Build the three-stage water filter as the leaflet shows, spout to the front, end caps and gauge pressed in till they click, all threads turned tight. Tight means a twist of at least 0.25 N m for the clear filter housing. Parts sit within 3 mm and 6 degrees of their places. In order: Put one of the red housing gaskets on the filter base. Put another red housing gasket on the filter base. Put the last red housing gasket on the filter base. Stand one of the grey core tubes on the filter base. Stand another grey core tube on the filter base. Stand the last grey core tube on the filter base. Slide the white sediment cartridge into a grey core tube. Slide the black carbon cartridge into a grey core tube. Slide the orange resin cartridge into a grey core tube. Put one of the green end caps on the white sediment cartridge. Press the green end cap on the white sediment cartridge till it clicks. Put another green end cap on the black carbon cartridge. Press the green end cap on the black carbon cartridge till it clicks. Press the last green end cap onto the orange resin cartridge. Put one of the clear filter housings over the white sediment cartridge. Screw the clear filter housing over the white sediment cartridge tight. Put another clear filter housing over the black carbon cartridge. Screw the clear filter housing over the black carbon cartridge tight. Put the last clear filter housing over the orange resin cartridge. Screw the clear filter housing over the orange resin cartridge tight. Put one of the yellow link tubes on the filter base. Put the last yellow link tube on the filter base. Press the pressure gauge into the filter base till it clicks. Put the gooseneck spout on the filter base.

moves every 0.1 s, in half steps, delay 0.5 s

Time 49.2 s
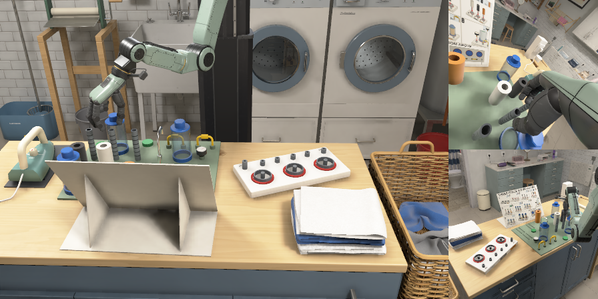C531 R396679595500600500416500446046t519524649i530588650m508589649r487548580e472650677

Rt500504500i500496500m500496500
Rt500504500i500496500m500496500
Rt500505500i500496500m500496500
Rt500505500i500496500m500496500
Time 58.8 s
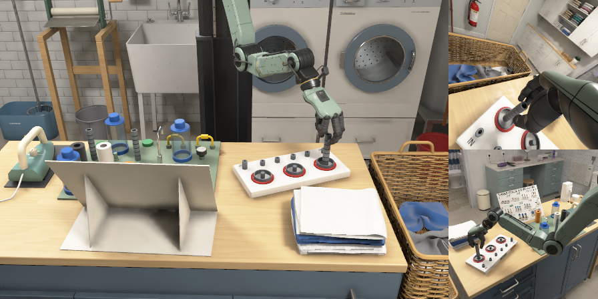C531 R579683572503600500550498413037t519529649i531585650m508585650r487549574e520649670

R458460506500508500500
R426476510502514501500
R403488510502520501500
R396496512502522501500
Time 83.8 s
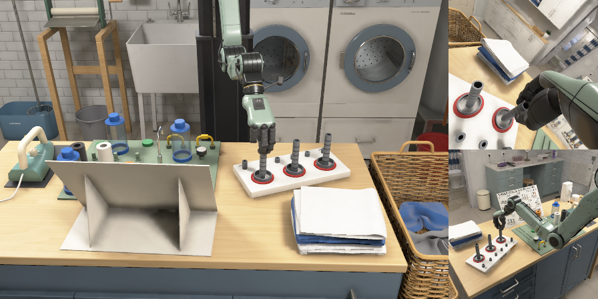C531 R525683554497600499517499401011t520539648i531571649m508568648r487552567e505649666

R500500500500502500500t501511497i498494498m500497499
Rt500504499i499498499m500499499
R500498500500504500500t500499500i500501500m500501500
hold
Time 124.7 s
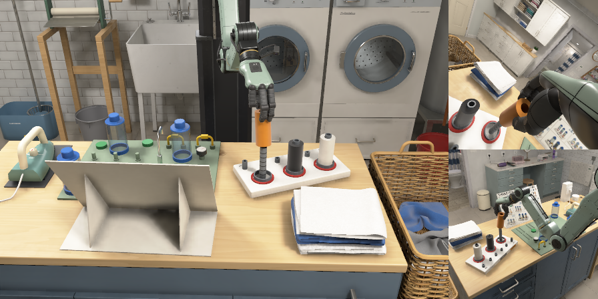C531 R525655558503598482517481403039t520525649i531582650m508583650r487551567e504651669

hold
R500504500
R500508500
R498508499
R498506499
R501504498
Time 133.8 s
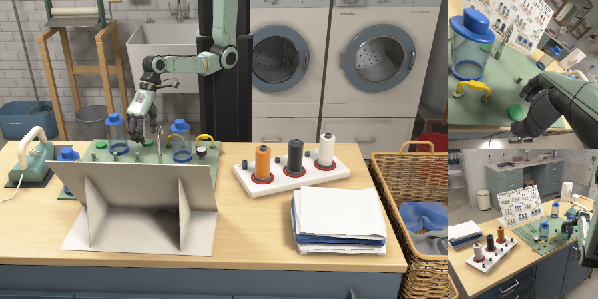C531 R421706622501600500454501411063t520515649i531597650m508597650r487548579e495659707

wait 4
R501500498
hold
hold
R500512500t500501500i500499500m500499500
R500522500t500504500i500496500m500495500
R502524501t500505500i500495500m500495500
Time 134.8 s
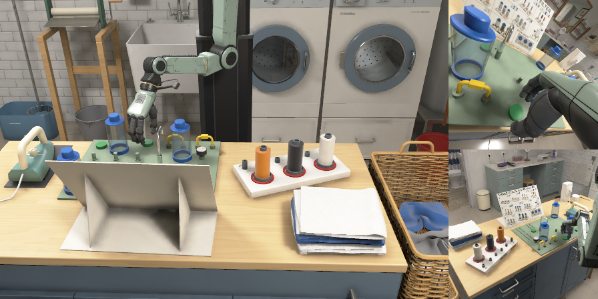C531 R421706622500600500454500411063t520515649i531597650m508597650r487548579e495659707

R502522501t500505500i500495500m500494500
Rt500504500i500495500m500494500
R499504502t500504500i500495500m500494500
Rt500504500i500495500m500494500
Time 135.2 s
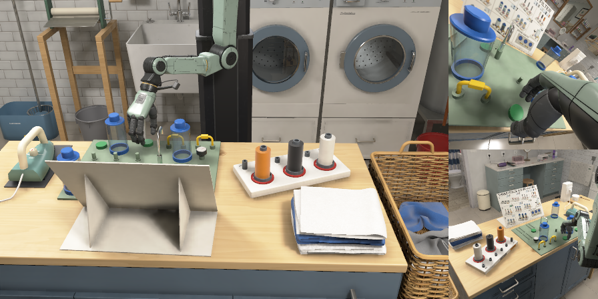C531 R421707622500600500454500411062t520515649i531597650m508597650r487548579e495659707

R500500500t500505500i500495500m500494500
Rt500505500i500495500m500494500
Rt499505500i500494500m500494500
Rt499500500i500494500m500499500
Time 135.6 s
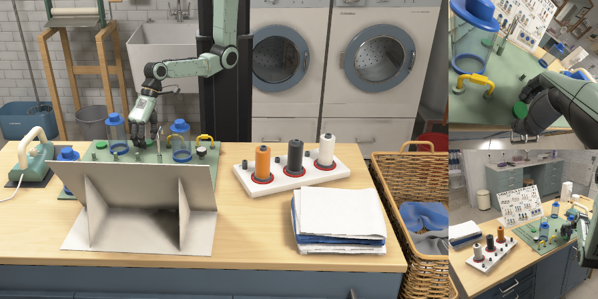C531 R422711622500600500454500411050t520521649i531590650m508589650r487548579e496659707

Rt500503499i500499500m500498499
Rt501509498i499498499m500496498r500500499
Rt502515497i499496498m500493497r500500496
Rt501516497i499494498m500492497
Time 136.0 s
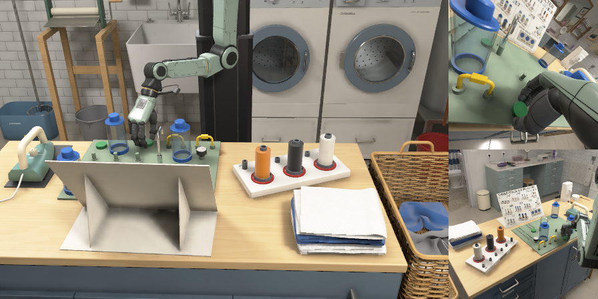C531 R421711622500600500454500411038t520525649i531584650m508582650r487548579e496659707

Rr500500496
R502496501i499494499r500500497
R504476499r500500497
R513454500500498500500t501516497i499493499r500501497
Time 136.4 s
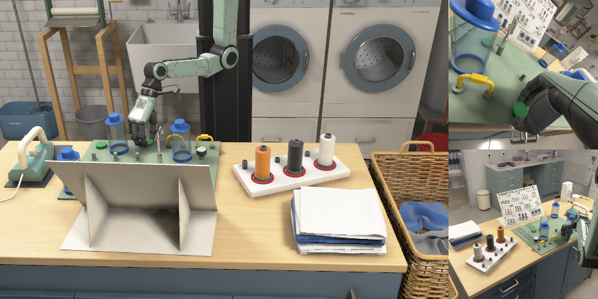C531 R421711622500600500454500411036t519526649i531581650m508581650r487548579e496659707

R537438504498492499500r500501497
R563434507498488499500m499492497r500501497
R581438510499486497500i499493498r500501497
R592446509497484497500
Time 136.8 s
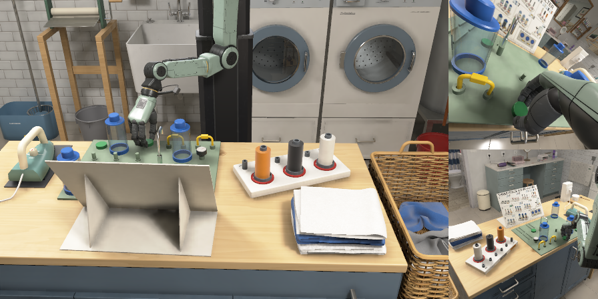C531 R422711622500600500454500411034t520527649i531581650m508580650r487548574e496659707

R598454505497482497500
R600460499497482497500r500502499
R600464493498482495500
R602466487498480495500
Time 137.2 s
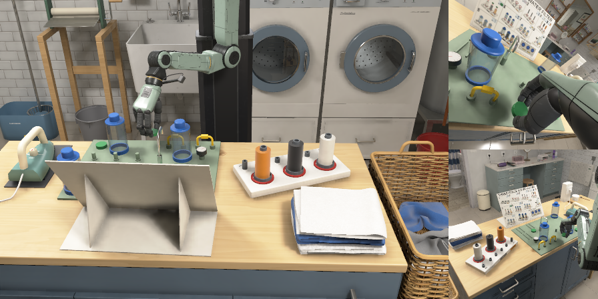C531 R429699623500600499458499409034t520527649i530581650m508580650r487549570e499659710

R603470479497480497500
R602474474497480497500
R602478468497480497500
R602480464495480496500
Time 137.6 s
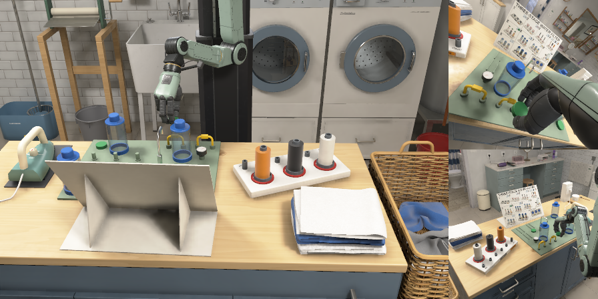C531 R450688624501600497470497405034t520527649i530581650m508580650r487551568e506658719

R601482461496480494500
R599482460495480496500
R599484459495480496500
R601486459495480496500
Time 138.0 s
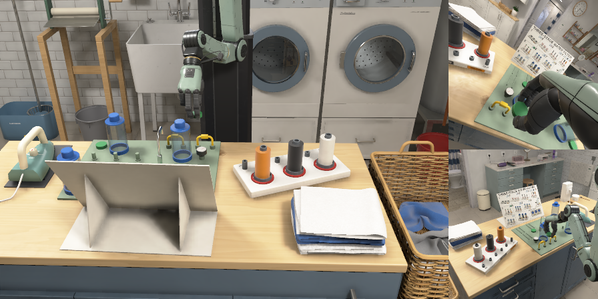C531 R472681620502600495483496401034t520527649i530581650m508580650r487552567e506658724

R602486457495480496500
R600488457495480496500
R600490457495480496500
R598490456494480498500
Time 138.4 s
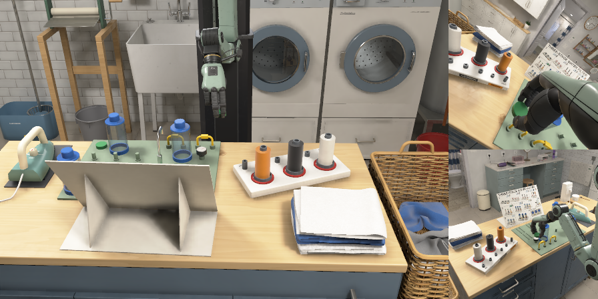C531 R494677611504600493498493400034t520527649i530581650m508580650r487552567e501658722

R599490454492480497500
R599490454492480497500
R601492455494480498500
R601492455494480498500
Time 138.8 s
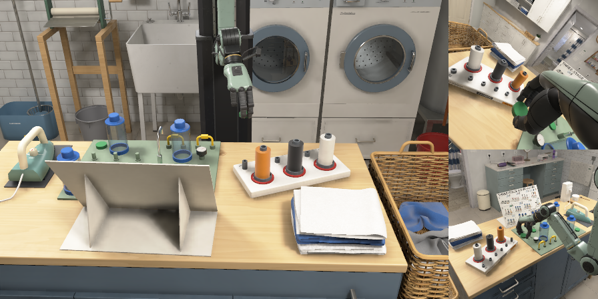C531 R516674602507599491512490401034t520527649i530581650m508580650r487552567e499659713

R599490452494480498500
R598490452492480497500
R598492452492480497500
R597496453494482500500
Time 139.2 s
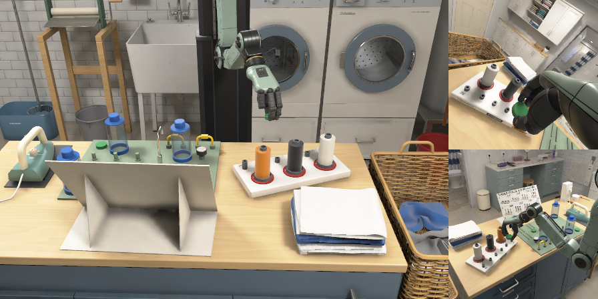C531 R537672593508599488527486405034t520527649i530581650m508580650r487552567e501659701

R587504458494484500500
R569516467494486498500
R541524480
R513526492499496497500
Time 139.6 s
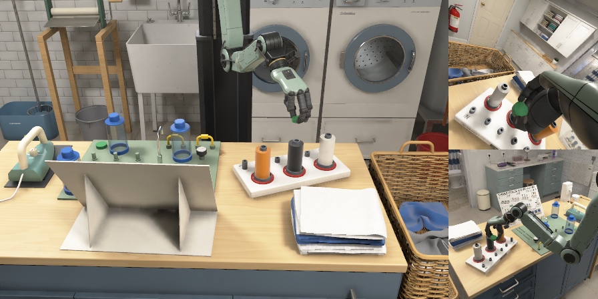C531 R559670582510598486540483410034t520527649i530581650m508580650r487552567e508656688

R500518500
R499506502498500499500
hold
hold
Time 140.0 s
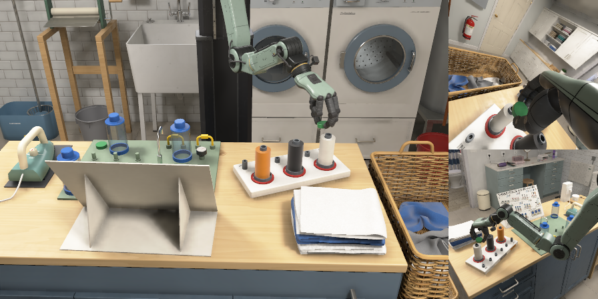C531 R577671573512598484551480417034t520527649i530581650m508580650r487552567e515652677

hold
hold
R498500499
hold
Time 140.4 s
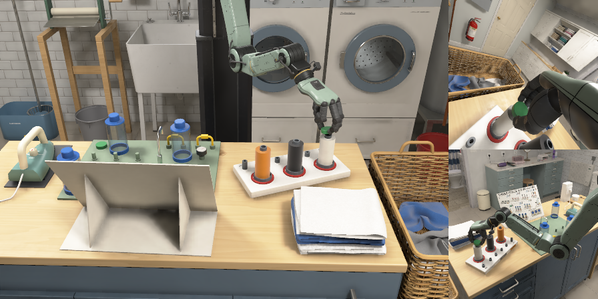C531 R579675573513598483552479417034t520527649i530581650m508580650r487552567e515653677

Rm500493498
hold
hold
R501504498502500501500
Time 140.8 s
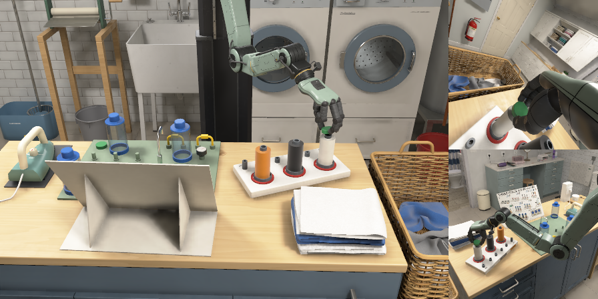C531 R579675573513598483552479417034t520527649i530581650m508580650r487552567e515653678

R501508496
R501508498503500499500
R501508498
hold
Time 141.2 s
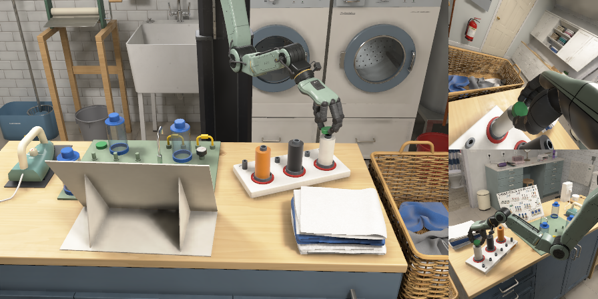C531 R579675573513598483552479417034t520527649i530581650m508580650r487552567e515653678

R501502496
R501502496503500503500
R503504497508500507500
R504506495516500510500
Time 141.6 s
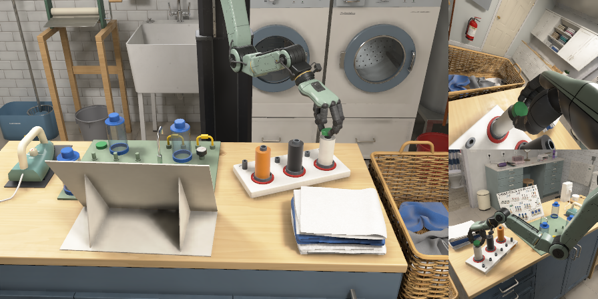C531 R579676572513598484552480417034t520527649i530581650m508580650r487552567e515652677

R505506493519500511500
R501502496514500509500
hold
hold
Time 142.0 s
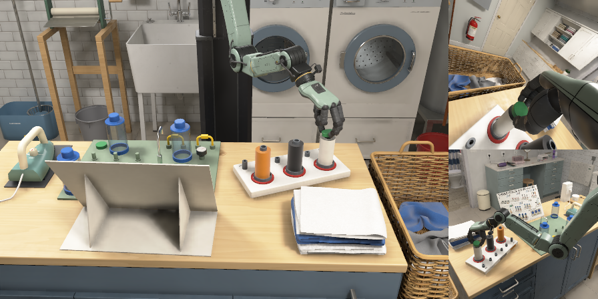C531 R579677572512598485552481417034t520527649i530581650m508580650r487552567e516652676

hold
R500500500
hold
hold
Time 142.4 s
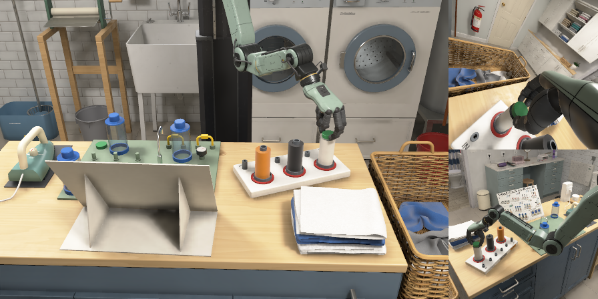C531 R580678571505600497553495416034t520527649i530581650m508580650r487552567e520648669

hold
R500500500502500501500t501520495i499490497m500491497
R501502498505500504500t502531491i498485496m500486495r500499501
R501504498505500504500t503534489i498483495m500484494
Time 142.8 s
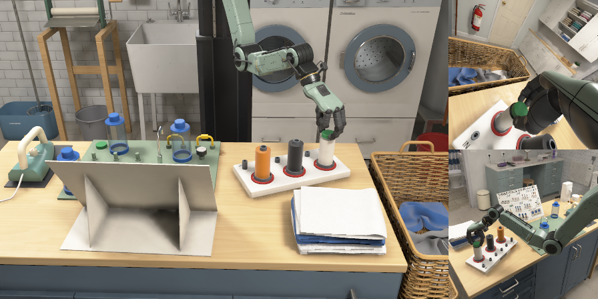C531 R580678571505600497553495416034t520527649i530581650m508580650r487552567e520648669

R503506499506500502500t504535489i498483495m499483494
R501510498504500501500
R500520500r500501499
R499526502
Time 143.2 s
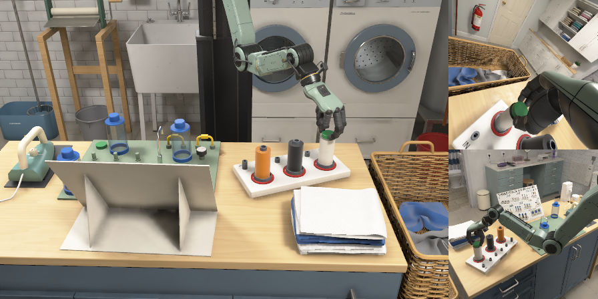C531 R580678571504600497553496416034t519528649i530581650m508580650r487552567e520648669

R499532502
R498532499
hold
hold
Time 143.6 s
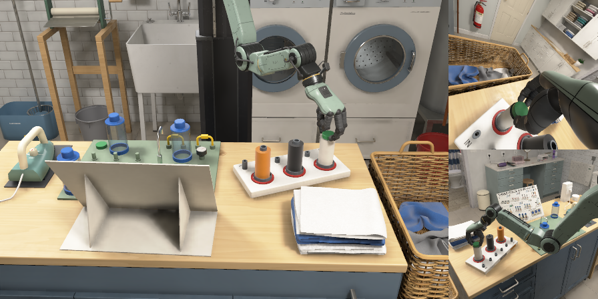C531 R580679571502600501553500415032t519529648i531580650m508580650r487551568e521647666

hold
R497518501
R497510501
R499508502
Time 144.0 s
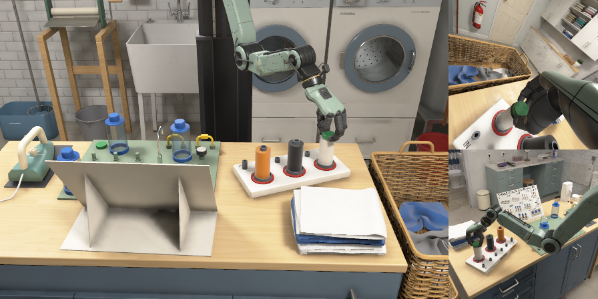C531 R580680570503600500553498416031t519528649i531579649m507578648r487552567e521647667

hold
hold
hold
Rm500484494
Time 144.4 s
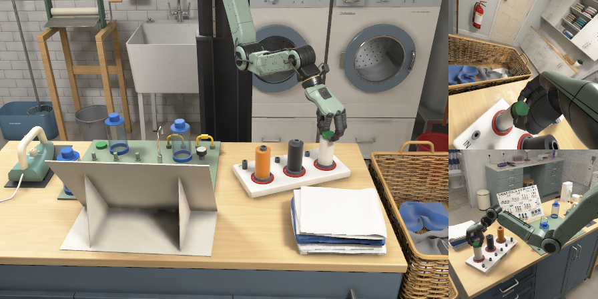C531 R580680571503600500553498416031t519529649i531579649m507578648r487552567e521647667

hold
hold
R497504501t501518496i499492498m500492498
R497500501502502501500t500501500i500500501m500499500
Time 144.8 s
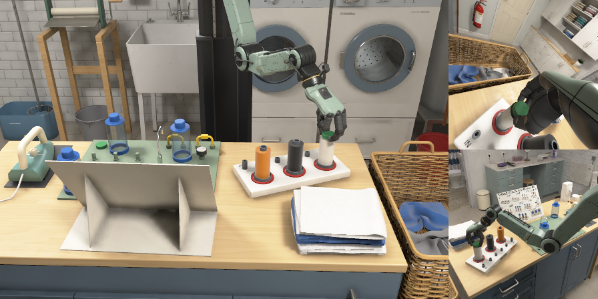C531 R580680571503600500553499415031t519529649i531579649m507578649r487552567e521647667

R500500500502504501500t500499500i500501500m499500500
R500502500500504500500m500500499
R500502500500504500500t500501499i500501499m500501499
R500502500500504500500t500500499i500501500m500501500
R500500500t500497500i500505500m500505501r500500501
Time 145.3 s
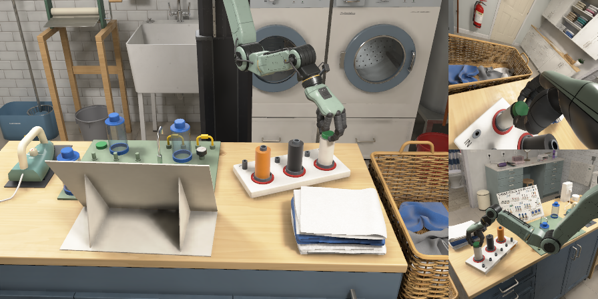C531 R580680571502600501553499415032t519528649i531579650m507578649r487552567e521647667

Rt500493500i500509500m501511501r500498505
Rt500492500i500511500m501517501r500499506
Rt500495500m501516501r500499506
Rt500499500m501508500r500499506
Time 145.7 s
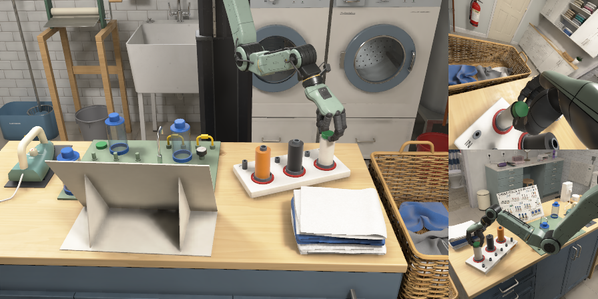C531 R580680571502600501551500414036t519526649i531581649m507580648r487552567e521647667

Rm500498500r500498505
Rm500495500r500498504
R500498500
R500490500
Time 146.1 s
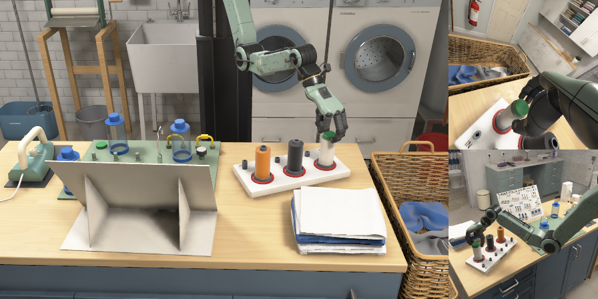C531 R580680571502600501550500413055t519519648i531592650m508594649r487551572e521647667

R500480500r500500501
R500476500
R500478500
R501482503499500502500
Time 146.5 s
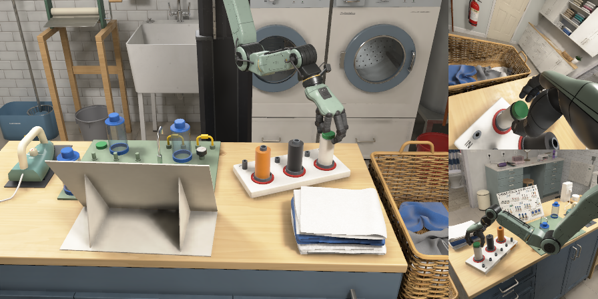C531 R580680571502600501550500413056t519518648i531593650m508595650r487548579e521647667

R501490504499500504500
R501496504499500504500
R499498502
hold
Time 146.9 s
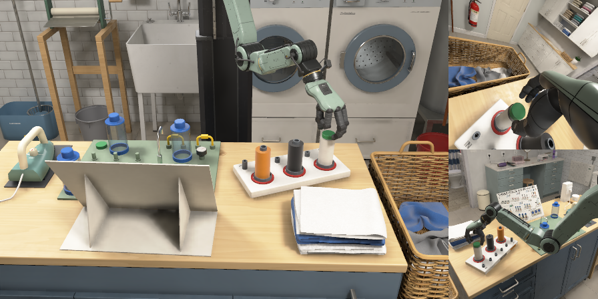C531 R580676571502600501550499413056t519518648i531593650m508594650r487548580e521647666

hold
Rt500501500i500499500m500499500
Rt500505500i500495500m500495500
hold
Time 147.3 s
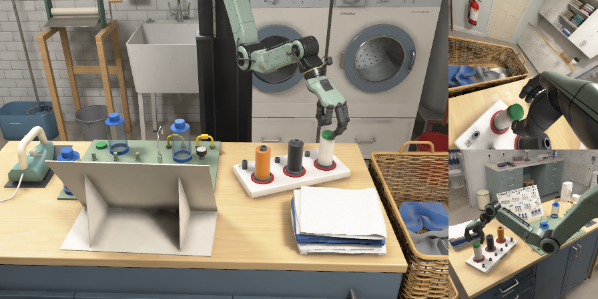C531 R580674572500600500550500413056t519518648i531593650m508594650r487548580e522646666

Rt500504500i500496500m500495500
Rt500503500i500496500m500495500
Rt500503500i500496500m500495500
Rt500504500i500496500m500495500
Rt500504500i500496500m500495500
Rt500504500i500496500m500495500
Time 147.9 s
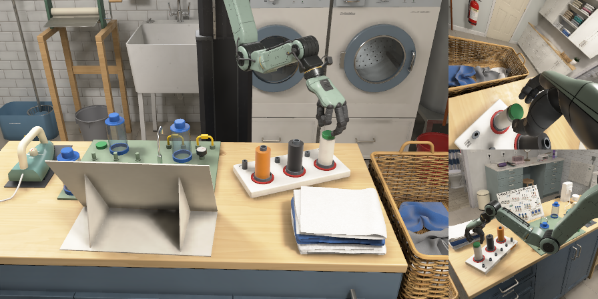C531 R580674571500600500550500413048t519522648i531589650m508590650r487548580e522646666

Rt500504500i500496500m500495500
Rt500504500i500496500m500495500
Rt500504500i500496500m500495500
Rt500504500i500496500m500495500
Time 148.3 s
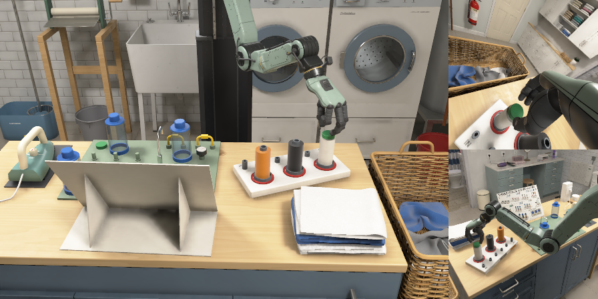C531 R580674571500600500550500413039t519526648i531585650m508584650r487548580e522646666

Rt500504500i500496500m500495500
Rt500504500i500496500m500495500
Rt500504500i500496500m500495500
Rt500504500i500496500m500497500
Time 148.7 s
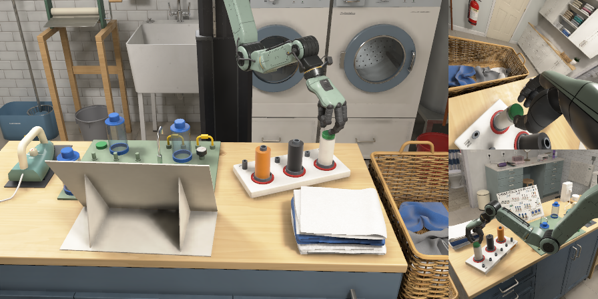C531 R580674571500600500550500413029t520531649i531579650m508577650r487548580e522646666

Rt500504500i500496500
Rt500504500i500496500
Rt500505500
Rt500501500i499500500m500499500
